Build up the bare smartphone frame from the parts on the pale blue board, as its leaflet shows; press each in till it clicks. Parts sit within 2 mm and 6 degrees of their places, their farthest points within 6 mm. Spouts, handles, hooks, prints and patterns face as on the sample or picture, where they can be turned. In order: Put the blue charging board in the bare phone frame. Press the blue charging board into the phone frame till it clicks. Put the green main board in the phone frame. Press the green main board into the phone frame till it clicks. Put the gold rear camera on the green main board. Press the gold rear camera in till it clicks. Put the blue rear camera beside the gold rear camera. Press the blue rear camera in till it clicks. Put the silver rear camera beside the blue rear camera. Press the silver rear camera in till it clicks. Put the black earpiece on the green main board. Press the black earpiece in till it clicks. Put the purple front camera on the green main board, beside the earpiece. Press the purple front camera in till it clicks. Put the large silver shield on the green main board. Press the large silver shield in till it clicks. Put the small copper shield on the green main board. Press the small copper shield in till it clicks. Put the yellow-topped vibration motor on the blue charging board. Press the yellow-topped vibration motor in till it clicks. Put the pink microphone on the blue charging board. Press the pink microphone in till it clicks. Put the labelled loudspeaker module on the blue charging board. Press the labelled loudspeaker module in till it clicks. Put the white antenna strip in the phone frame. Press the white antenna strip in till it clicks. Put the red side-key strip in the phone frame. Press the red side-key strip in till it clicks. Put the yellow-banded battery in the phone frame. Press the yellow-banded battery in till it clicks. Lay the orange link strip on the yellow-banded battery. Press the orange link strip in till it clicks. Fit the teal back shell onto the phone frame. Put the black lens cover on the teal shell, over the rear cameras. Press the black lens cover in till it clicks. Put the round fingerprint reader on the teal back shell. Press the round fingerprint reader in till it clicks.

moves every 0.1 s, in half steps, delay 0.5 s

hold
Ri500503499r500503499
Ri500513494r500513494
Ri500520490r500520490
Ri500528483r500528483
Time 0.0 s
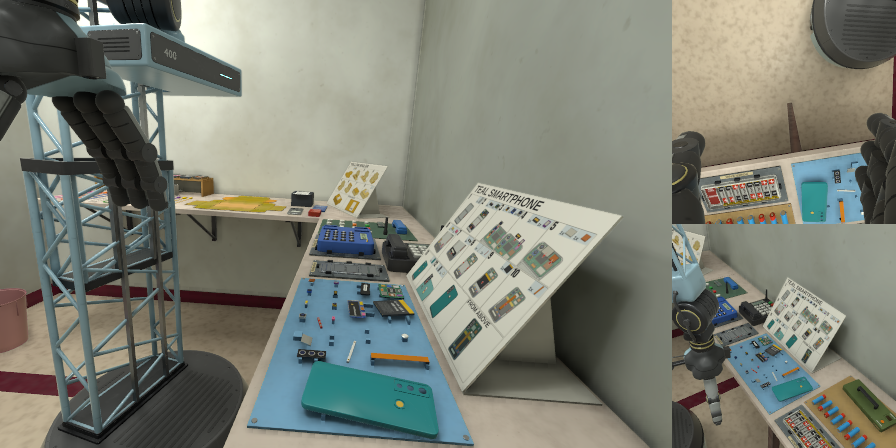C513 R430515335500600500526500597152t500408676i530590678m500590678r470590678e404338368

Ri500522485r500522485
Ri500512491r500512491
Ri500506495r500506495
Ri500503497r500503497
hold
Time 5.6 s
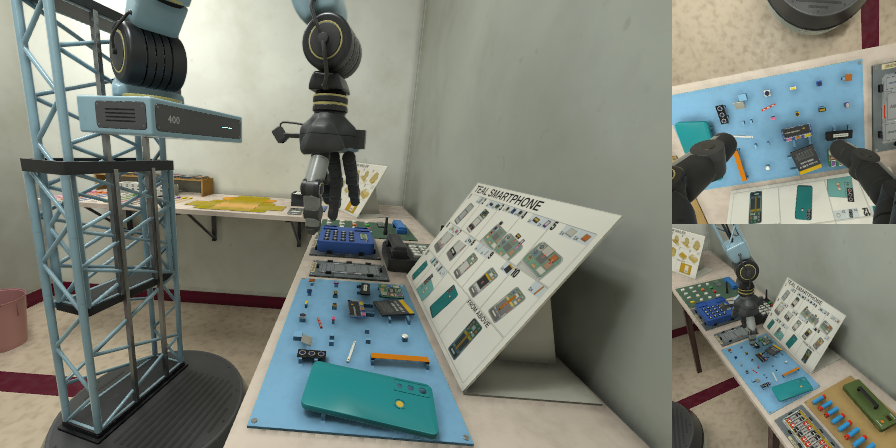C513 R496528396500600500526500597094t500440676i530622659m500558678r470625657e446356414

R500538500e498540500
R500540500e500540500
R500542500e502540500
R500540500e500540500
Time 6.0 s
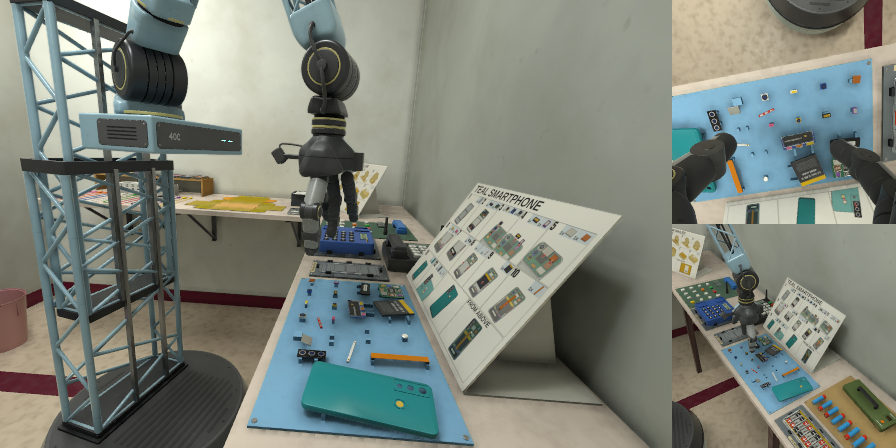C513 R496537396500600500526500597094t500440676i530622659m500558678r470625657e446365414

R500540500e500540500
R500538500e500540502
R500536500e498538502
R500530500e493534503
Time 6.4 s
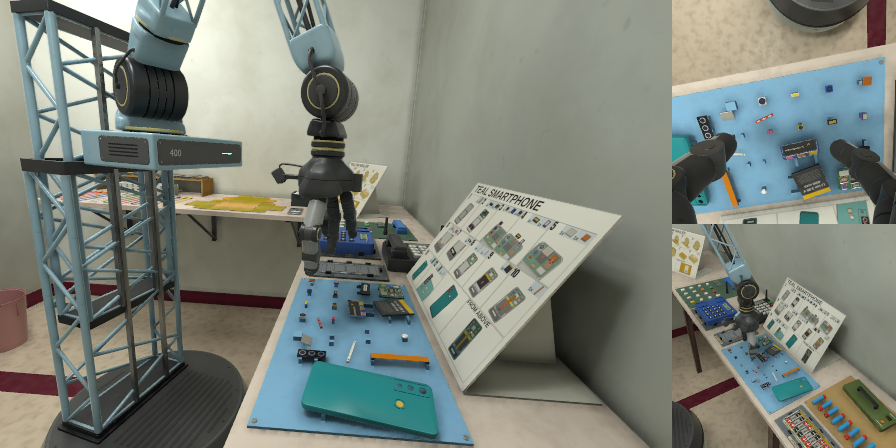C513 R496546396500600500526500597094t500440676i530622659m500558678r470625657e445374414

R498522500e491526502
R498514500e496516501
hold
hold
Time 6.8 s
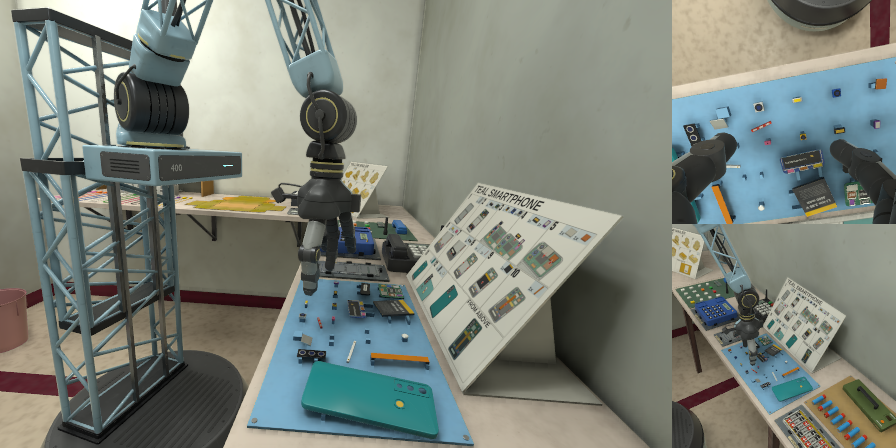C513 R496554396500600500526500597094t500440676i530622659m500558678r470625657e446383414

Ri500502498m500499500
R500494502500504500500t500503500m500496500
R502488502500512500500t500507500m500493500
R505490503500528500500t500510500m500490500
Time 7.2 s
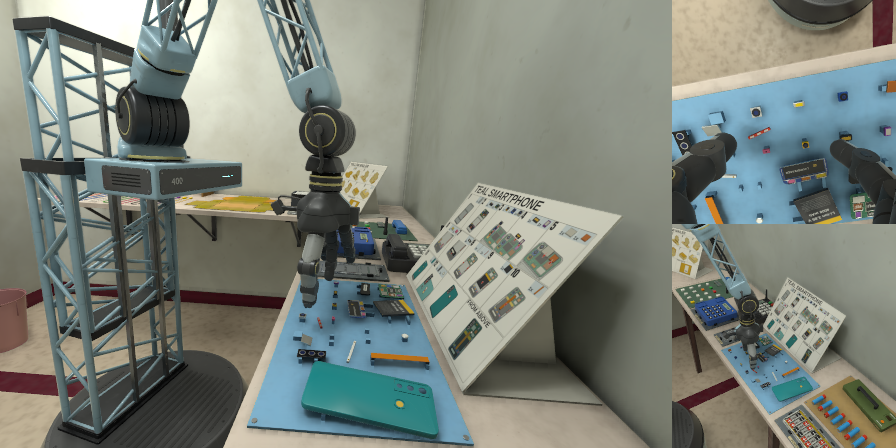C513 R496559396500600500526500597094t500440676i530622659m500558678r470625657e444388414

R510496502500546500500t500510499m500489495
R511500505500564500500t500509495m500488490
R511500505500576500500t500510490m500489485
R513500505500584500500t500511486m500490487
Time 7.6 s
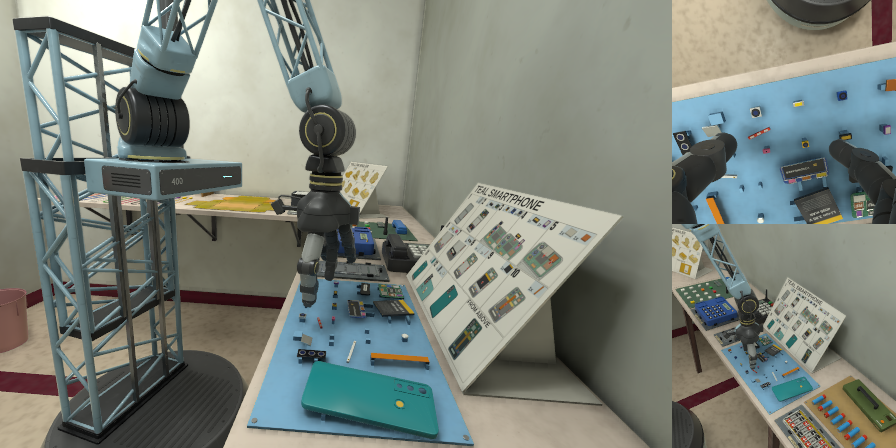C513 R496559396500600500527500596093t500440676i530622660m500557678r470625657e444388415

R515500505500588500500t500511486m500490492
R515500505500588500500t500509490m500490496
R515500505500588500500t500506495m500498499
R513500507500590500500t500504499m500497500
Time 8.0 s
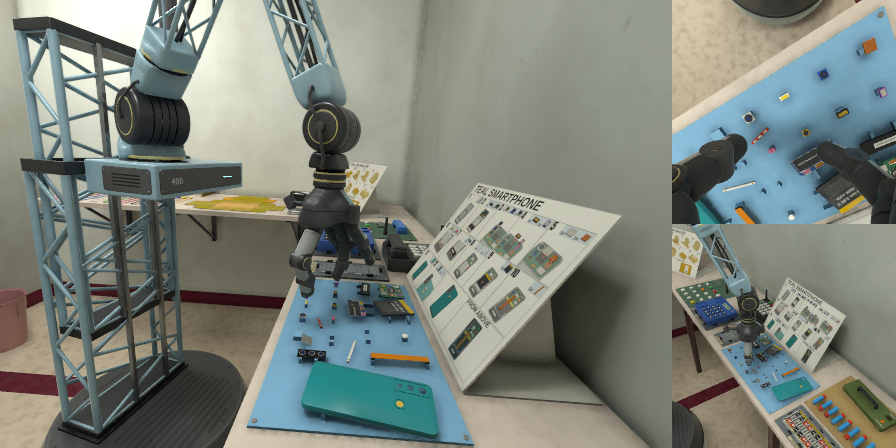C513 R497558396500600500563500577065t500453673i530621660m500541671r470625657e446387419

R513502507500590500500t500503501m500498500
R513502507500588500500t500495505m500496499r500499501
R515500505500588500500t500506498i500500499m500484494r500494505e530510552
R515500505500588500500t500502499i500503497m500498499r500500501
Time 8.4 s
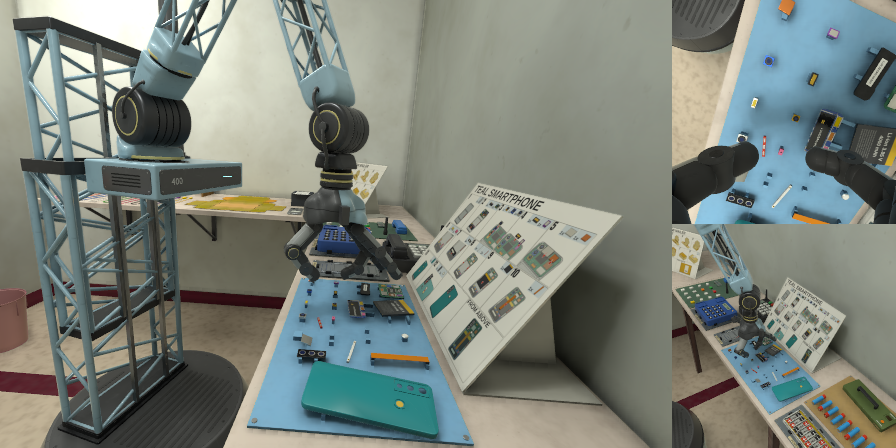C513 R500558397500600500596500529042t500465659i530621660m500530660r470625657e452388427

R515500507500588500500t500510496i500501499m500492497r500497503
R513500505500588500500t500502500i500505496m500507503r500503497
R513500505500588500500r500502498
R515500507500588500500
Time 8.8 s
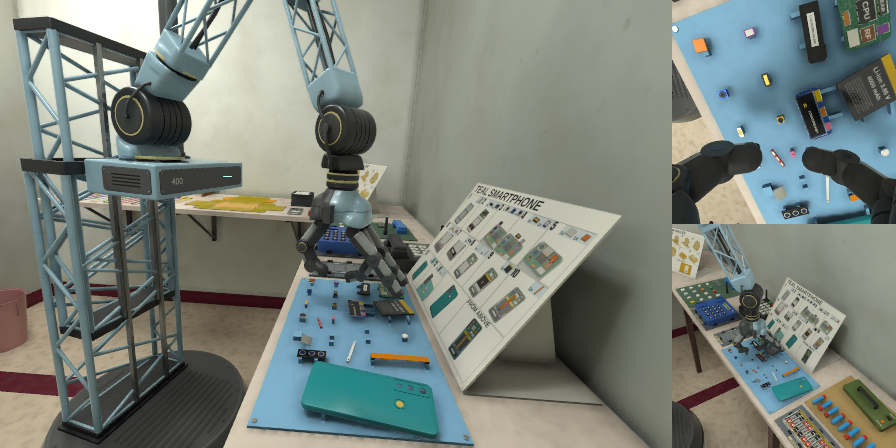C513 R504558399500600500589500454035t500467659i530621660m500526660r470624657e458389436

R515500505500590500500t500499501i500504496r500505496
R515502505500590500500
R515500505500588500500i500503497r500504496
R513500507500588502500i500504496r500501499e528528557
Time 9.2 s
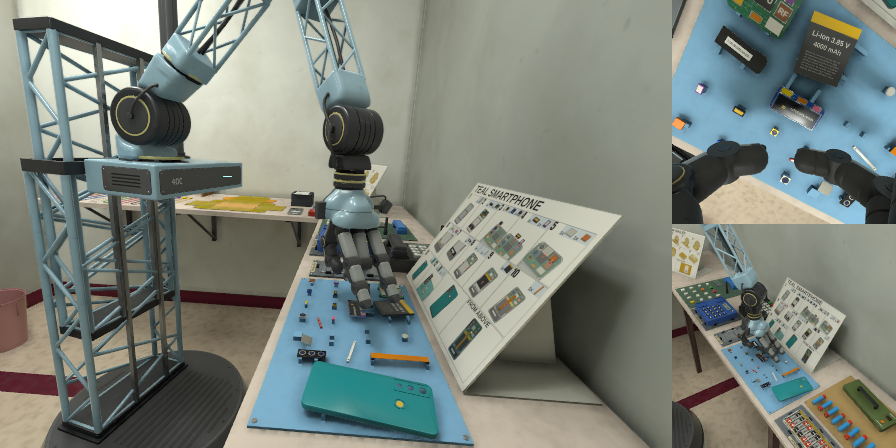C513 R506558400500600500547500412022t500474657i530619662m500519657r470623658e464392447

R513500505500588502500e528532557
R515506505500588500500e528534551
R515510505500588500500
R513516505500582500500
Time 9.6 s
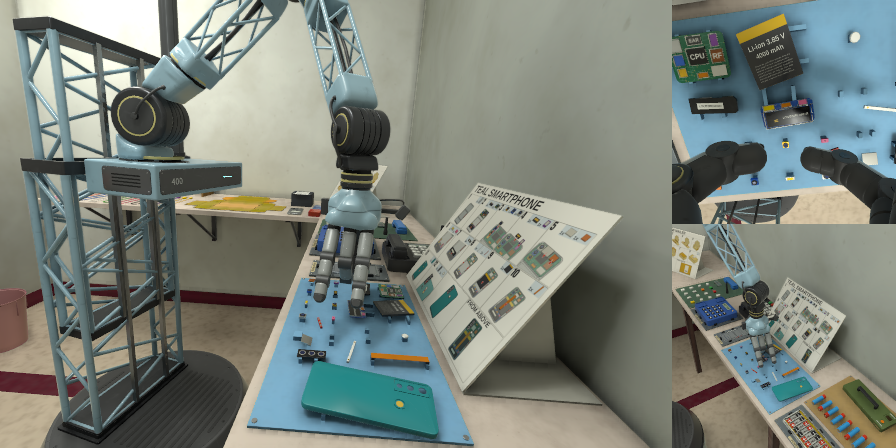C513 R510558401500600500472500404030t500472658i530622660m500525660r470625657e469396457

R511524505500570500500
R508530502500556500500
R506532501500542500500
R504528501500524500500
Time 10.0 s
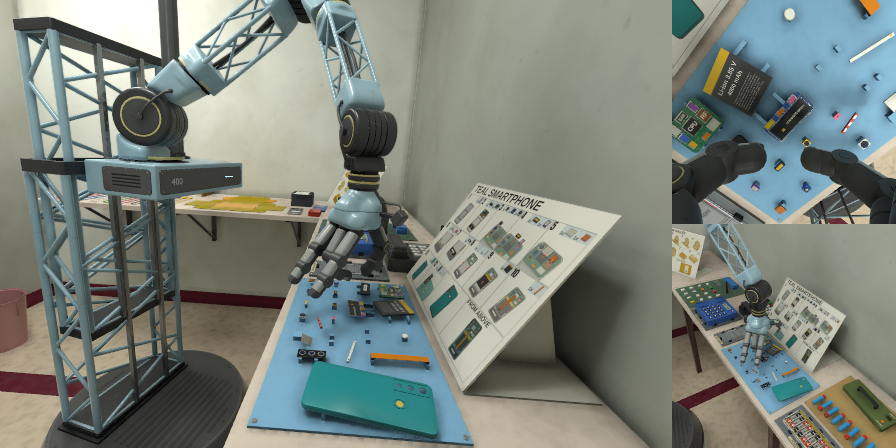C513 R513559402500600500418500443030t500472658i530622660m500525660r470625656e475402469

R502518500
R498508500500502500500
hold
hold
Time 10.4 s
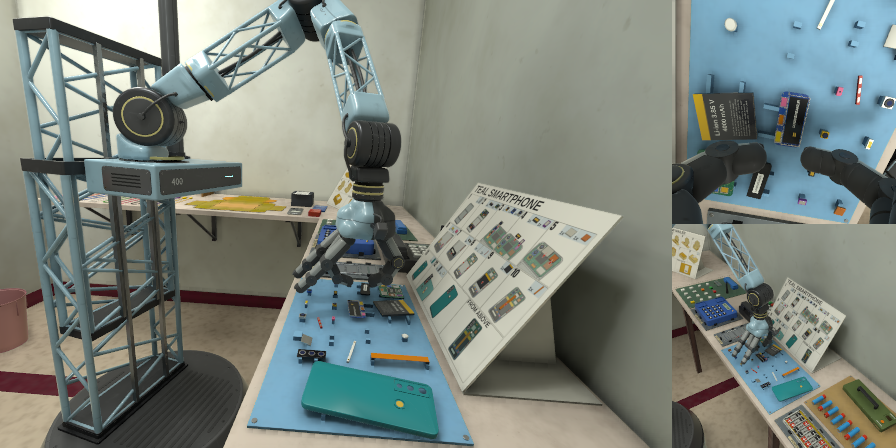C513 R515564403500600500400500490030t500472658i530622660m500525660r470625656e481411476

R500500500
R500502500
R495512503
R489524504498500500500
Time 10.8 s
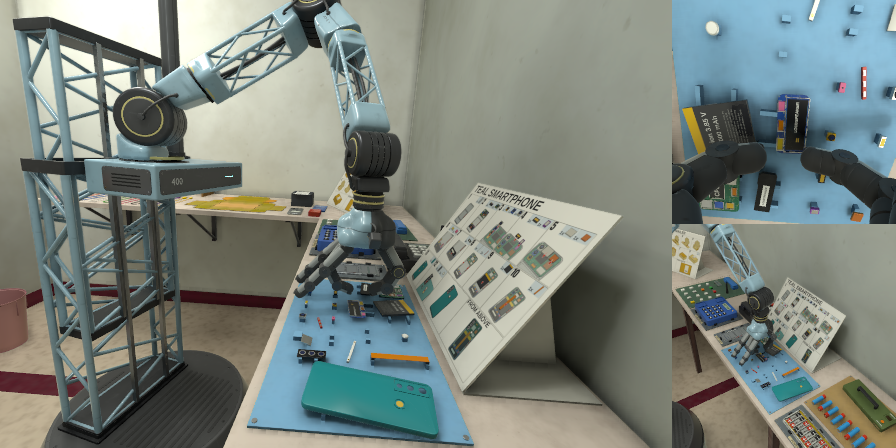C513 R516567403500600500400500498030t500472658i530622660m500525660r470625656e484414476

R489528504
R495524503
R498516502
R500510500e505510503
R500504500
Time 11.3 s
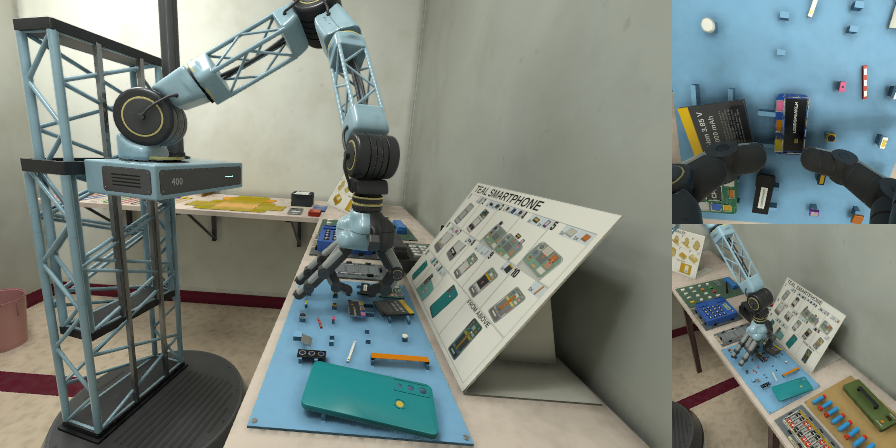C513 R515568403500600500400500498030t500472658i530622660m500525660r470625656e484415476

hold
hold
Rt500503500i500503497m500497500
Rt500505500m500495500
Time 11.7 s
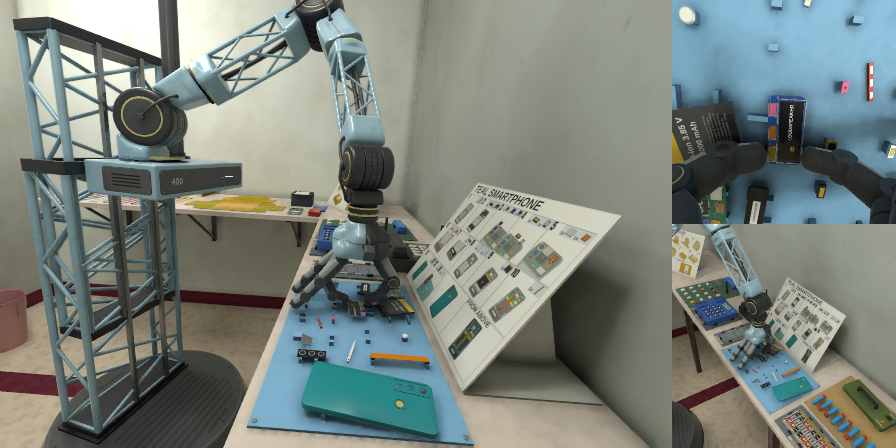C513 R514574404500600499400500498030t500472658i530622660m500525660r470625656e486417474

hold
Rt500504500m500497500
Rt500500499i500503497m500497499r500497502
Ri500501499r500495504
Ri500499500r500493506
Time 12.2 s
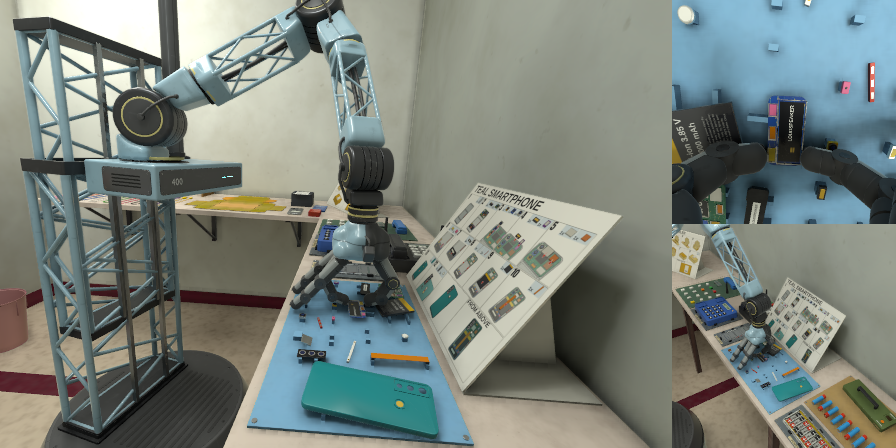C513 R514574404500600499400500498030t500472658i530622660m500525660r470625656e486417475

Ri500499500r500494505
Rm500498499r500494505
hold
Ri500504497r500496503
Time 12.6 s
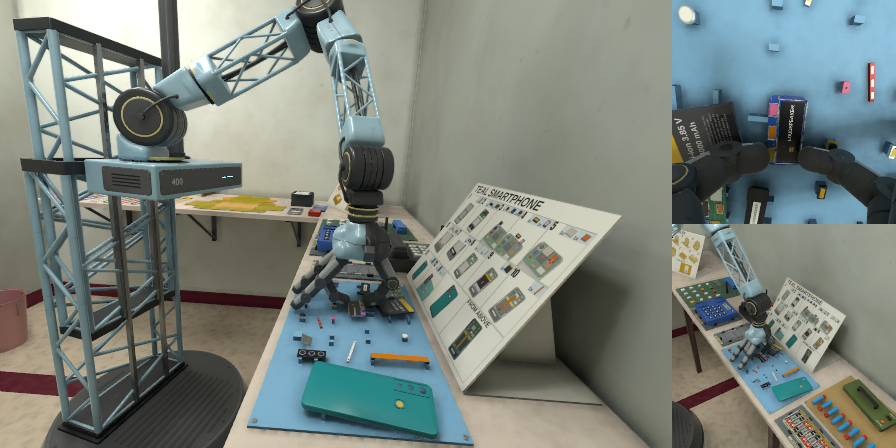C513 R514574404500600499400500498025t500475658i530621661m500523661r470624657e486417475

R500496500
R500488500
R496480509t500501500m500497499
R490474526
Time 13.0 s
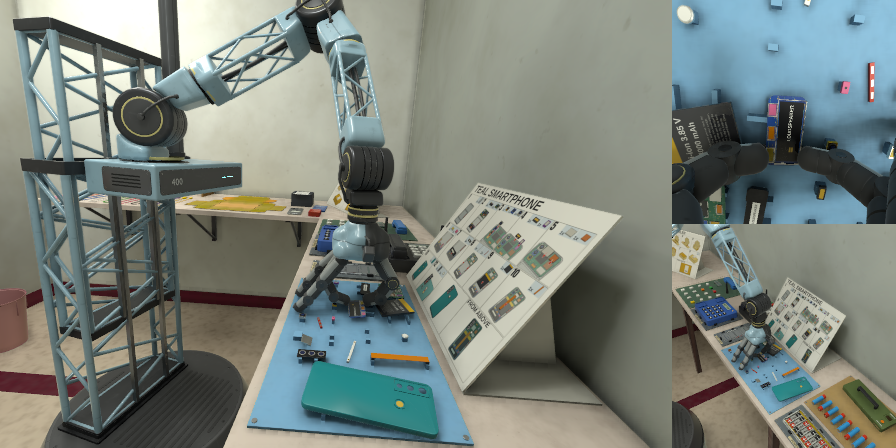C513 R514574404500600499400500498025t500474657i530614666m500522660r470617663e486417475

R484478554500502500500
R478488581t500502500
R470498600500502502500
R465500613500504502500e464476572
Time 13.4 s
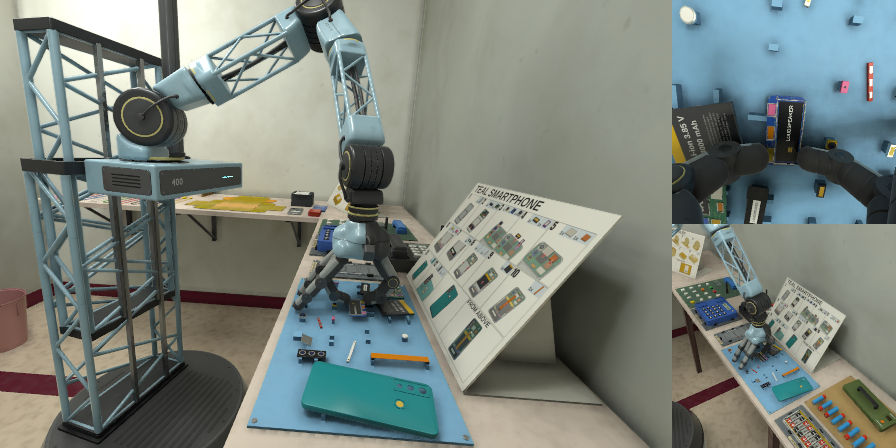C513 R514573404500600499400500498025t500474657i530617664m500522660r470613666e486417475

R464502619e459476575
R464500619502504500500e454476572
R465500613502504500500
R469500604
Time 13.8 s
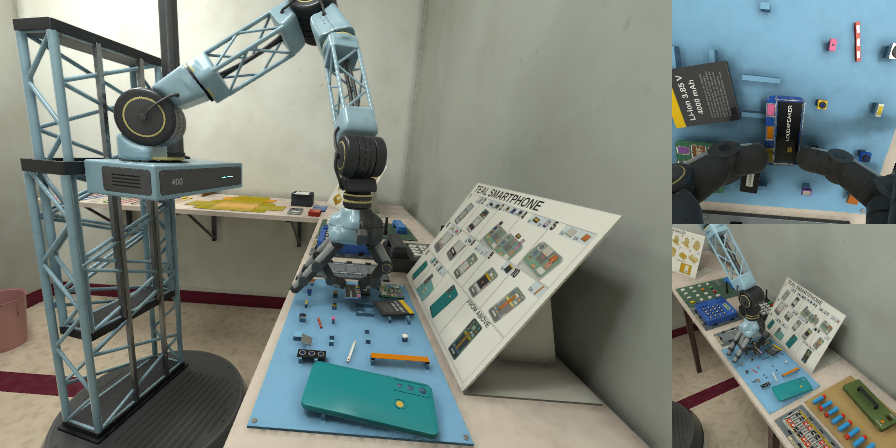C513 R512569412500600499400500498024t500474658i530618663m500522660r470613666e480410483

R475504587500502500500
R480510565
R489514543
R493514521502500502500
